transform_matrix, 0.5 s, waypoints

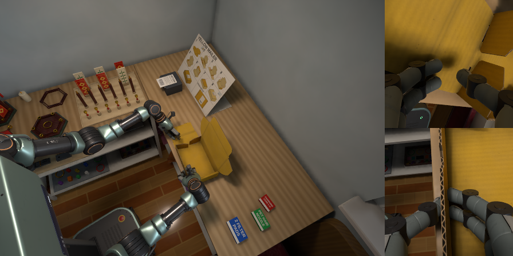R 608 3 25, 15 65 -75, 98 -22 1, 0, tips 0 -9 144, 12 4 145, -12 5 145. L 671 198 36, 27 -49 -83, 22 -81 55, 16, tips 0 18 145, 12 -16 146, -12 -16 147. Base. Camera 406 -283 1082, 31 40 -86, 83 -56 4
right matrix: 0.160 0.976 0.149 0.608 0.729 -0.219 0.649 0.003 0.666 0.005 -0.746 0.025; gripper: 0.000; thumb: 0.000 -0.009 0.144; index: 0.012 0.004 0.145; middle: -0.012 0.005 0.145
left matrix: 0.936 0.223 0.272 0.671 0.334 -0.808 -0.485 0.198 0.112 0.545 -0.831 0.036; gripper: 0.016; thumb: 0.000 0.018 0.145; index: 0.012 -0.016 0.146; middle: -0.012 -0.016 0.147
base: 0.000 0.000 0.000

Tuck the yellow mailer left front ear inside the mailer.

right matrix: 0.166 0.976 0.143 0.606 0.734 -0.219 0.643 0.002 0.659 -0.001 -0.753 0.015; thumb: 0.000 0.010 0.134; index: 0.012 -0.008 0.139; middle: -0.012 -0.008 0.139
left matrix: 0.962 -0.114 0.248 0.682 -0.043 -0.960 -0.275 0.134 0.270 0.254 -0.929 0.040; gripper: 0.017; middle: -0.012 -0.016 0.146
